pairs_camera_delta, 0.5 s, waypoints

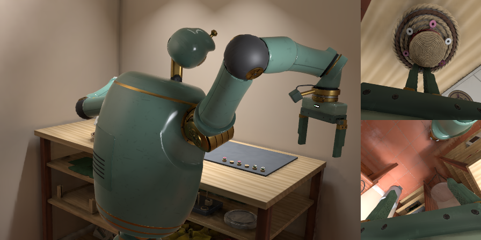R 359 67 1078, -5 97 22, -47 -22 86, 110. L -320 45 2033, -5 97 22, 18 -21 96, 12. Base. Camera 565, 5 -97 -22

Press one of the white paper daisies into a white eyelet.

R: position x=+0 y=+0 z=+0 | L: position x=+0 y=+4 z=+1 grip=+17 | base forward=+0 left=+0 turn_left=+0.0
